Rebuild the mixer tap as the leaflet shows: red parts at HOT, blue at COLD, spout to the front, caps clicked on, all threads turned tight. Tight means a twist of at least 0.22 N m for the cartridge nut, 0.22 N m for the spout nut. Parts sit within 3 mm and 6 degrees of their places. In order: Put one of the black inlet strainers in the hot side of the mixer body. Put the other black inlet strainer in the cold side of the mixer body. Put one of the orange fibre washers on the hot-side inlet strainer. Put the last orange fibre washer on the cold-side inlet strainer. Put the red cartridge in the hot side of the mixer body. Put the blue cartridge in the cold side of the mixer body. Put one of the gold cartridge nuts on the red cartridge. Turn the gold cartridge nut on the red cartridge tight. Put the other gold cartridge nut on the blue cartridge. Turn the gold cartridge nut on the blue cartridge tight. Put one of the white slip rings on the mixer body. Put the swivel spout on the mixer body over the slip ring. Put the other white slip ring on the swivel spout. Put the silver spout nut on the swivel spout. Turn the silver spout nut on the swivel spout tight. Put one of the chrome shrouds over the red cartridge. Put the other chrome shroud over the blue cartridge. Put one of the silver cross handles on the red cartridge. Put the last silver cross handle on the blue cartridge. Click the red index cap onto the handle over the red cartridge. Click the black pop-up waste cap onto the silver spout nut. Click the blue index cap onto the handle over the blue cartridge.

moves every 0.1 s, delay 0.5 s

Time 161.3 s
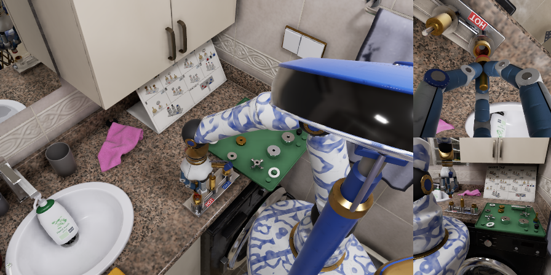C551 R498736394500600500444500417003t500492646i510505646m492505646e559626368

R500504500
Ri483493490m515490490
R500500500
hold
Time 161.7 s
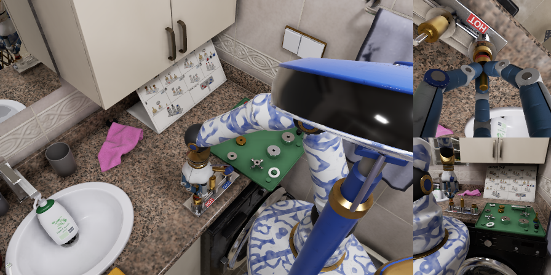C551 R498742395498600499444498417003t500492646i510505646m492505646e557627370

hold
R500502500
R500504500
R500506500
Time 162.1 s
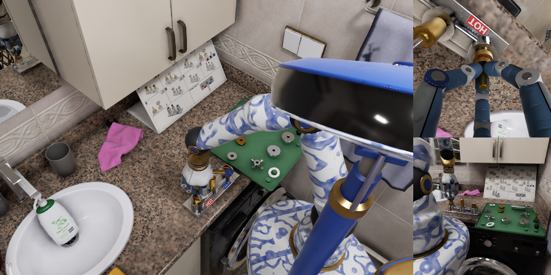C551 R498744395498600499444498417003t500492646i510505646m492505646e556628371

R500506500
R500505500
R501503500t500509496i487494493m512492493
Rt500503499i496498498m504497498
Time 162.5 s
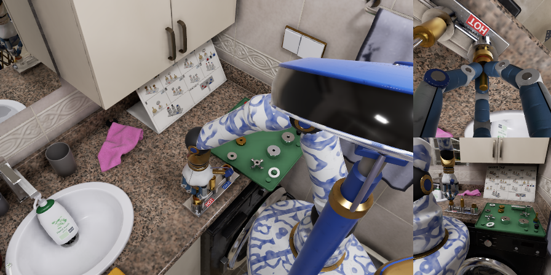C551 R498744395498600500444498417003t500492646i509505646m492505646e555628371

R500500500t500499500i501500500m499500500
Ri501501500m499501500
Rt500498499i501501499m499501499
Rt500498499i502501499m498501499
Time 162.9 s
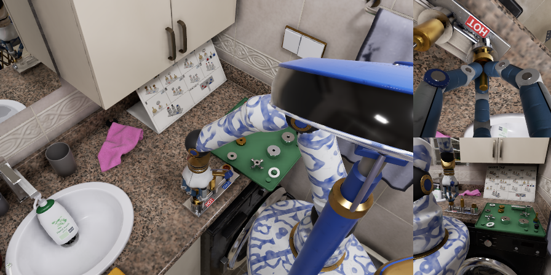C551 R498747395498600499444498417003t500492646i509505646m492505646e554629372

Rt500494500i504502500m496502500
hold
hold
hold
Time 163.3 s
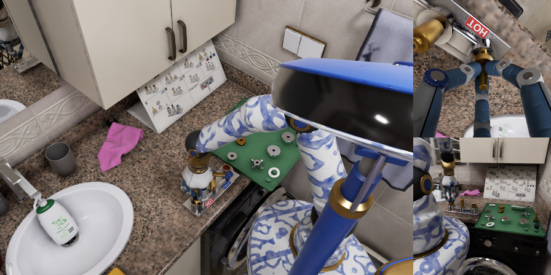C551 R498747395498600500444498417007t500490647i511506646m490506647e554629372

Rt500499500
R500496500
R500490500
R501480501
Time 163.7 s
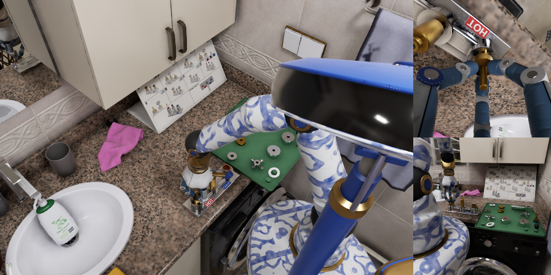C551 R498747395498600500444498417015t500485646i514508646m487507646e554629372

R502472502t500497500i502502500m497502500
R506470506500502500500
R511473511500504500500
R518479519500507499500
R524486525500509499500
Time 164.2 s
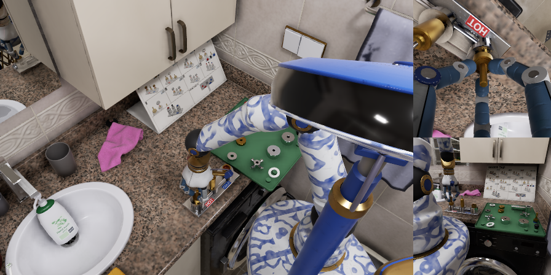C551 R498745395498600500444498417018t500483646i515508646m486508647e555628372

R532493533500509499500
R539498541500509499500
R544503545500509499500
R545506546500510499500
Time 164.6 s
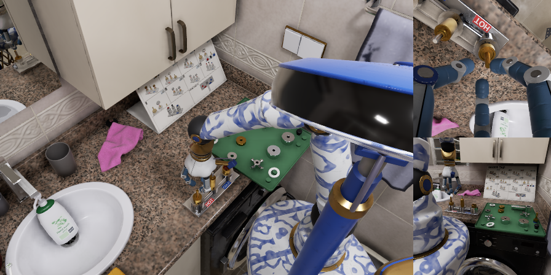C551 R501733397497600500442498419023t500480646i517510646m483510647e562625368

R546507547500510499500
R545508547501509499500
R546509547501509499500e499506520
R546509547501509499500
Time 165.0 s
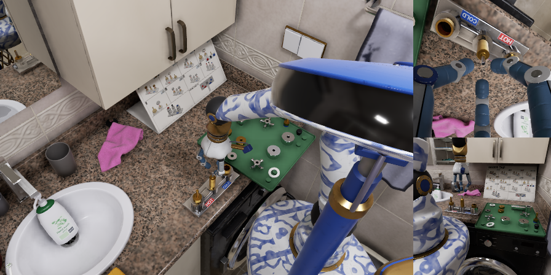C551 R514730411498600500432498427024t500480646i517510646m483510647e568623368

R545509547501510499500
R545509547501510500500
R545509547501509500500
R545509547501509499500
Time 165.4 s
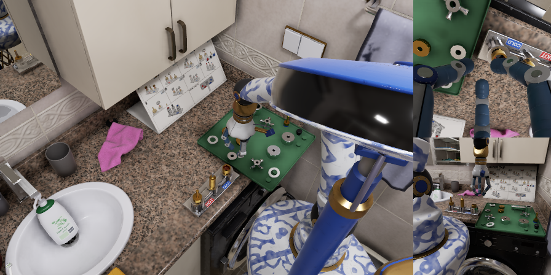C551 R534732431498600500422498438024t500480646i517510646m483510647e570625374

R543509545501510499500
R540509542501510499500
R535507537501509499500
R530506532501509499500
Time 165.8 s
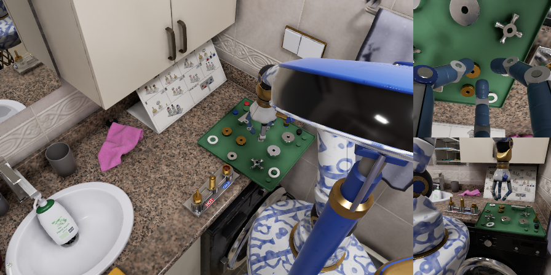C551 R553736451498600500414498449024t500480646i517510646m483510647e571629386

R523505525501509500500
R518504519501509500500
R512502513501507499500
R507501508501505499500e497505505
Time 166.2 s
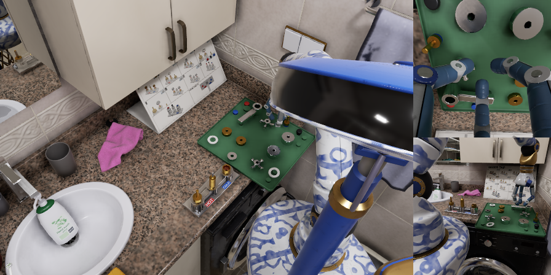C551 R572740470499600500407499462024t500480646i517510646m483510647e575636400

R503500503
hold
R500500500
hold
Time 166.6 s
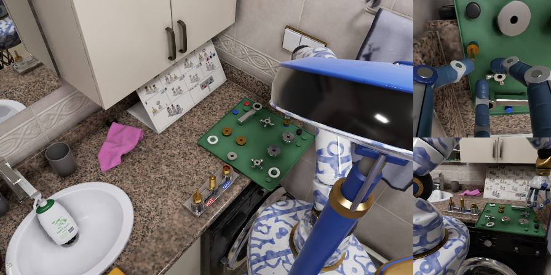C551 R583742481500600500403500475024t500480646i517510646m483510647e578643409

hold
hold
R499503500
R499508500
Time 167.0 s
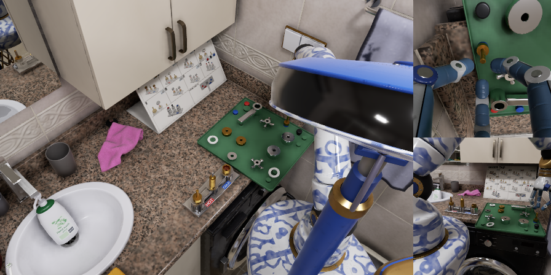C551 R586742483500600501402500479024t500480646i517510646m483510647e577644411

R499515500
R500519500
R500520499
R500518499
R500515500
R500511500t500502500i498499500m503498500
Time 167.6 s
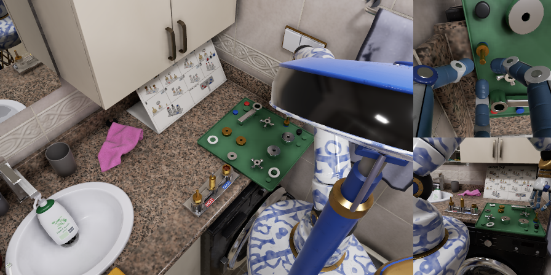C551 R585744483500600501402501479024t500480646i517510646m483510647e577645411

R500508500t500504500i496498500m505497500
R500504500t500504500
Rt500504500i496497500m505497499
R500500500t500504500i496497500m505497499
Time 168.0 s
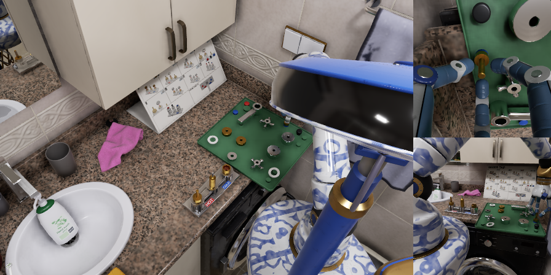C551 R585752483501600500402501479024t500480646i517510646m483510647e577648414

Rt500504500i496497500m505497500
Rt500504500i496498500
Rt500504500i496498500m504498500
Rt500501500i499499499m502499499
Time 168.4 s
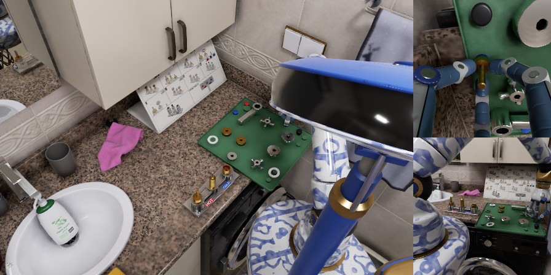C551 R585756483501600501402501479017t500483646i514509646m487508647e577650415

Rt500505497i493496495m508495495
Rt500510494i487492491m514492490
Rt500512493i484491490m516491489
R500498500
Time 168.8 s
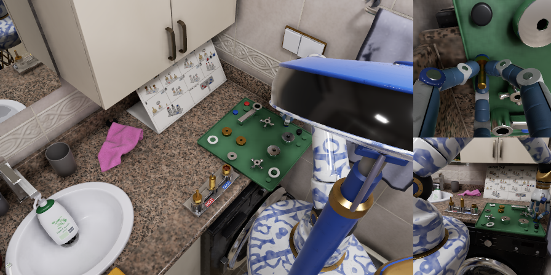C551 R585756483501600501402501479007t500488647i510506647m491505647e577650415

R500495499
R498489498
R495485495
R489483489
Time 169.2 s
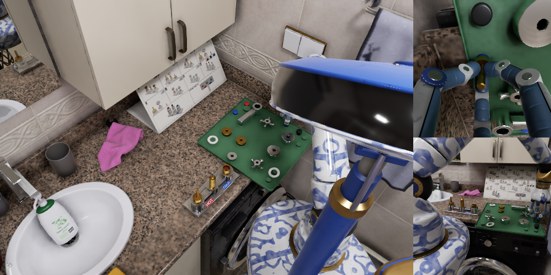C551 R585756483501600501402501479004t500489646i509505646m493504646e577650415

R482484482
R474487474
R467490467
R460490461
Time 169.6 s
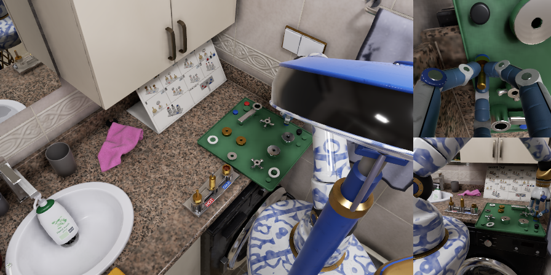C551 R584753483500600501402501479003t500490646i509505646m493504646e577648414

R456489457
R454489455499499500500e485482466
R455489455
R454489454
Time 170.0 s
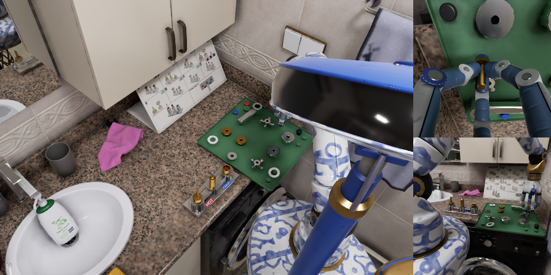C551 R575747474500600501402501479003t500490646i509505646m493504646e574641407

R455489455
R457490458
R459491461499499501500
R465491466
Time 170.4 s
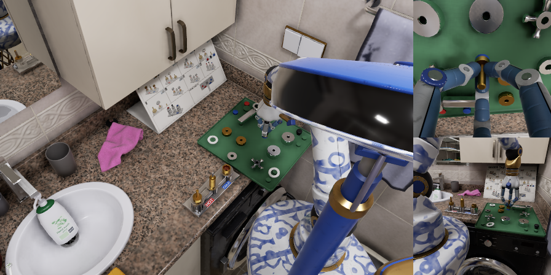C551 R556743456500600501402501478003t500490646i509505646m493504646e568633393

R470492470
R476494476
R481496482499499500500
R488497488
